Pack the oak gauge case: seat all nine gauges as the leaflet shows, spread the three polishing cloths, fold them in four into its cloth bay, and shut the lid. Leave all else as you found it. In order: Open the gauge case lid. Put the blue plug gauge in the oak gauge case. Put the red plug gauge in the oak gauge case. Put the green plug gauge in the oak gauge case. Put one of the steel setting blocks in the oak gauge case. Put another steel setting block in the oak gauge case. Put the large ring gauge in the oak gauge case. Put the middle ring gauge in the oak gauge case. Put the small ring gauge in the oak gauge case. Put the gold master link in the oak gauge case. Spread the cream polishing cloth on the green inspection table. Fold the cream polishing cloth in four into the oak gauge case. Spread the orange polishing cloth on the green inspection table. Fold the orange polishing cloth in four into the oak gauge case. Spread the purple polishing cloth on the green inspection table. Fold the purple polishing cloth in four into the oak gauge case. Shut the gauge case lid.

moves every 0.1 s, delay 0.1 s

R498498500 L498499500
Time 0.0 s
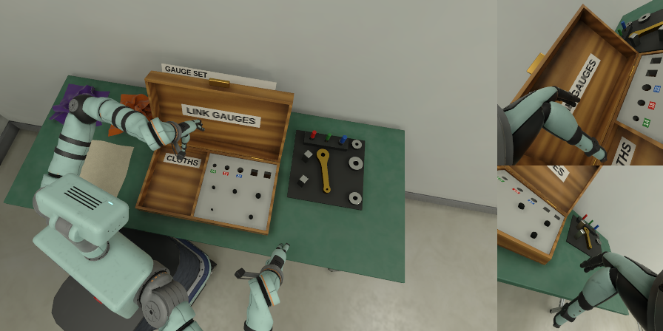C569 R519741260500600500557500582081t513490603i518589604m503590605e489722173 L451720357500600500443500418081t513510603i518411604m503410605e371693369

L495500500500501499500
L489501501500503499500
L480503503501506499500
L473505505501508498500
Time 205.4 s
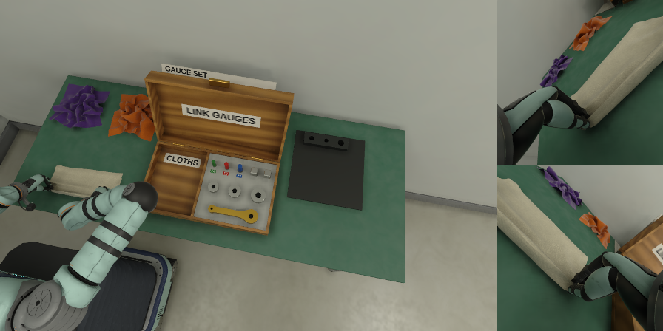C569 R363769317500600500519500598000t514531605i518542605m503541605e425691297 L305769329500600500481500402000t510467606i518460605m504458606e228706310

R500505495 L499505496
R500503497 L499504496
R500502498
hold
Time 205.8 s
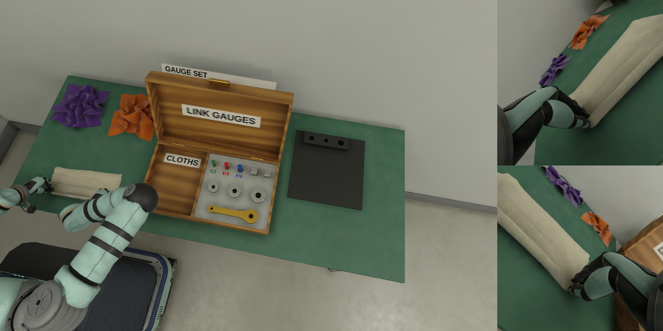C569 R363772316500600500519500598000t514531605i518542605m503541605e424693296 L305772327500600500481500402000t510466606i518460605m504458606e228707309

hold
hold
R500498497t501525489i498485493m501495497 L499500498t505471487i497515492m500509494
R500498496t500509496i500500499m500507500 L499500497t503490496i499500499m500496498
R500499496t498489500i500518501m500516501 L499500496t502512499i500481501m500483499
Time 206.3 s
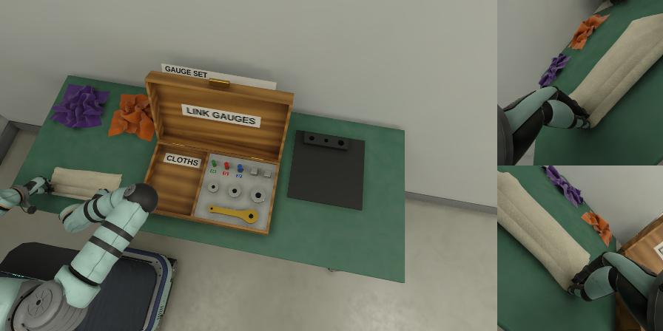C569 R363772315500600500519500598000t515531605i518542605m504541605e424693296 L305772327500600500481500402000t510466606i518460605m503458606e228708309

R500499496t498482500i500523500m499519501 L499499496t503520500i500478501m501479500
R500499496t498478500i499523499m500516500 L499499496t503525498i499478499m501483499
R499499496t499487500i499512499m500512500 L500498496t501515499i499487499m501489500
R499498496t500496500 L500498496t500506499
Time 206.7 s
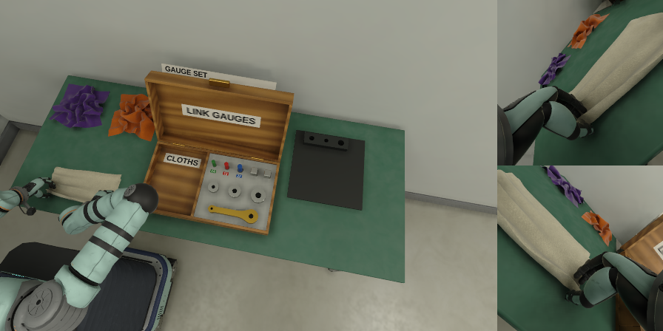C569 R363772314500600500519500598031t513517605i518562606m503559605e424694296 L304772326500600500481500402029t513481605i518440606m503439605e228708309

R500498496 L500499495i500499500m500498500
R500499496i500499500 L500499495
R499499496e497498502 L500498496
R499498496 L500498496
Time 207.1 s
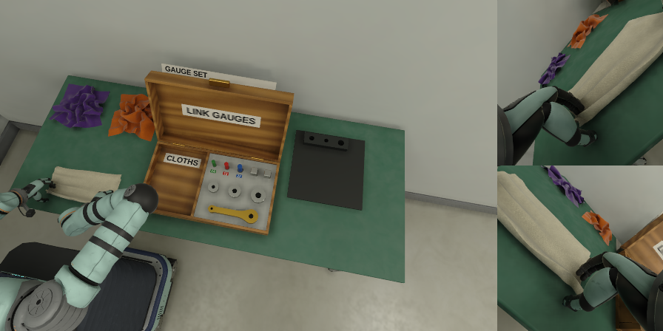C569 R363772313500600500519500598041t513513605i517566605m504566605e424694296 L304772324500600500481500402041t513487604i518434605m504434605e227709308

R500498496 L500499496
R500499495 L500499496
R500499496 L500498496
hold
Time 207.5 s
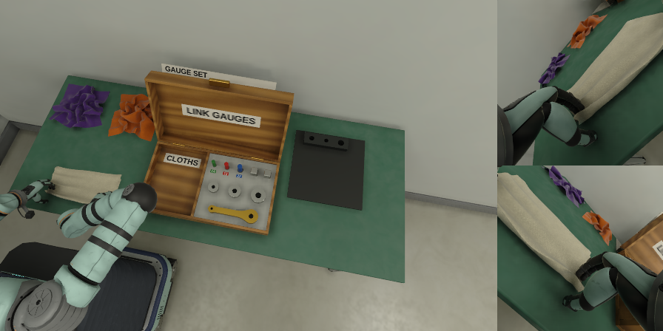C569 R362772311500600500519500598040t513513605i517566605m504566605e423694297 L304772323500600500481500402040t513487604i518434605m503434605e227709308

L500499499
R500499499
hold
R500498499 L500497499
R501492499 L500492499
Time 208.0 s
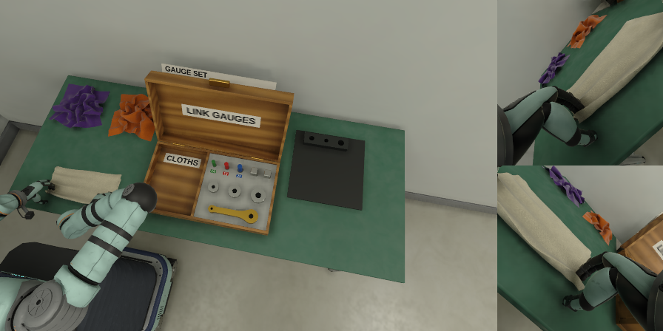C569 R362772311500600500519500598040t513513605i517566605m504566605e423694297 L304772322500600500481500402040t513487604i518434605m503434605e227709308

R501486499 L501486499
R500482500500498500500 L502482499500502500500
R499480502500496500500 L502480499500504500500
R497484505500491500500 L504484500500508500500e496485503
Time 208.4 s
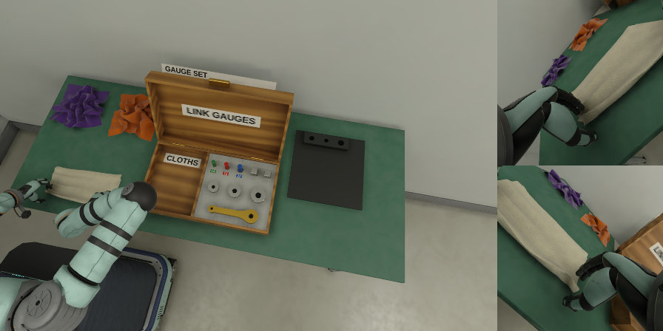C569 R362767311500600500518500598040t513513605i517566605m504566605e424690297 L304767322500600500479500402040t513487604i518434605m503434605e226706309

R495490509500487500500 L506490500500513500500e497485502
R495493511500485500500 L507493499500515500500e496487501
R495494511500484500500 L507494499500516500500e496488500
R495494510500484500500 L507495499500516500500
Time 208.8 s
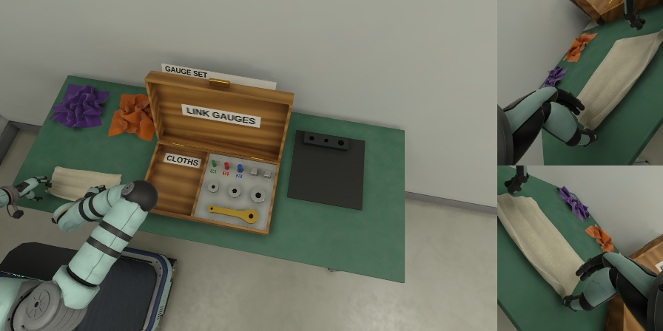C569 R360763315500600500501500600040t513513605i517565605m504566605e427685296 L306763323500600500463500407040t513487604i518435605m503434605e225700309

R496494510500485500500 L507494499500516499500
R495494510500484501500 L507494499500516499500
R495494510500484501500e504489497 L507494500500516500500
R495494510501484500500e501488499 L508494500500516500500
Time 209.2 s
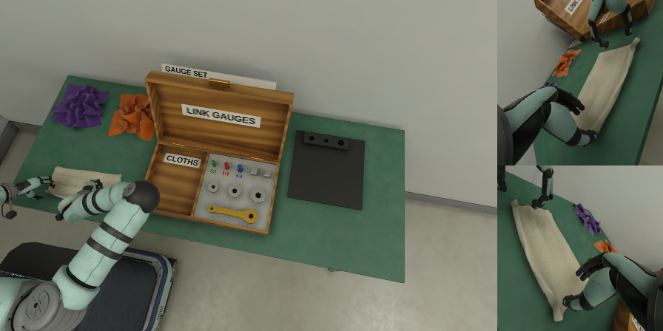C569 R358761320500600500476500597040t513513605i517565605m504566605e429681294 L309761323500600500441500419040t513487604i518434605m503434605e223696309

R495494511501484500500 L507494499500515500500
R495495510500485501500 L507494499500515500500
R496494510500485501500 L507494499500516500500
R496495510500484500500 L507495499500516500500
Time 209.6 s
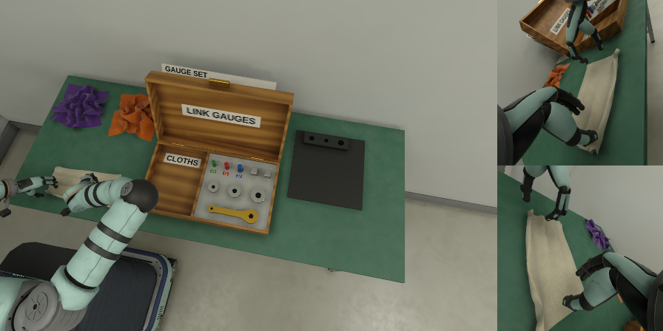C569 R356759325500600501453500588040t513513605i517565605m504566605e430676294 L312759323500600500424500436040t513487604i518434605m503434605e224691310

R495494510500484500500 L508494499500515499500
R493495510500485500500 L508495499500515499500
R492496510500485500500 L510497499500516500500e511487509
R490498509500484500500 L512499498500516500500
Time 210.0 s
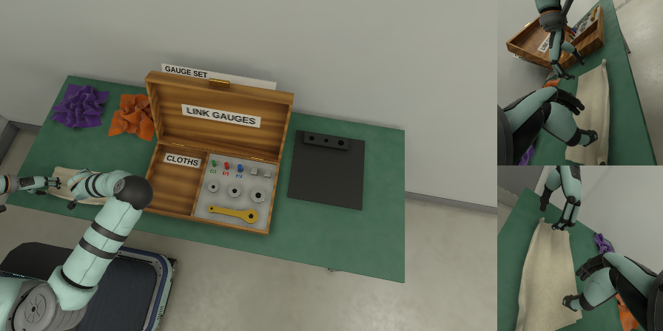C569 R353757330500600500434500575040t513513605i517565605m504566605e427671295 L315757323501600500410501456040t513487604i518435605m503434605e225687312

R488500509500484500500 L515500498500516500500
R486501509500484500500 L516500497500516500500
R486500509500484500500 L516500497500515500500
R486500509500485500500 L515501497500515500500
